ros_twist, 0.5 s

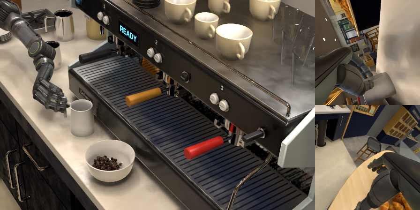R 568 -451 389, 0 0 -100, 100 0 0, 114, tips 18 -13 147, 25 124 148, 5 125 149, -15 125 145, -33 123 122. L 580 515 58, 91 25 -34, -27 96 0, 6, tips 18 -43 148, 25 -67 149, 5 -66 150, -15 -61 145, -32 -63 130. Camera 1886 -228 1041, -62 56 -55, 65 76 4

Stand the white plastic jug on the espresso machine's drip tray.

right_twist: {linear: {x: 0.000, y: 0.000, z: 0.000}, angular: {x: 0.00, y: 0.00, z: 0.00}}
right_gripper: {position: 0.114}
right_thumb: {thumb_x: 0.000, thumb_y: 0.000, thumb_z: 0.000}
right_index: {index_x: 0.000, index_y: 0.000, index_z: 0.000}
right_middle: {middle_x: 0.000, middle_y: 0.000, middle_z: 0.000}
right_ring: {ring_x: 0.000, ring_y: 0.000, ring_z: 0.000}
right_little: {little_x: 0.000, little_y: 0.000, little_z: 0.000}
left_twist: {linear: {x: -0.025, y: -0.033, z: 0.104}, angular: {x: 0.00, y: 0.00, z: 0.14}}
left_gripper: {position: 0.000}
left_thumb: {thumb_x: 0.000, thumb_y: 0.000, thumb_z: 0.000}
left_index: {index_x: 0.000, index_y: 0.000, index_z: 0.000}
left_middle: {middle_x: -0.001, middle_y: 0.001, middle_z: -0.002}
left_ring: {ring_x: 0.000, ring_y: 0.000, ring_z: 0.000}
left_little: {little_x: 0.000, little_y: 0.000, little_z: 0.000}
